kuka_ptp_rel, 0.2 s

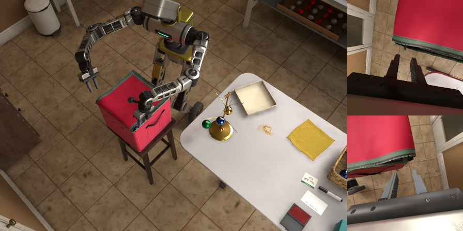R joints 74 45 -56 81 -95 83 -49, 575 -218 985, 30 39 -87, 95 -21 24, 34. L joints 96 21 -81 49 -93 87 -72, 638 164 1013, 22 -13 -97, -95 17 -24, 26. Torso joints 371. Base. Camera 1257 777 2569, -41 -27 -87, -50 87 -3

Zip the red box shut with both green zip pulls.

R: PTP_REL {A1 -0.63, A2 -0.20, A3 -0.06, A4 -0.43, A5 -0.14, A6 -0.81, A7 -0.71}
L: PTP_REL {A1 -0.55, A2 -0.29, A3 -0.14, A4 -0.65, A5 -0.18, A6 -0.60, A7 -0.41}
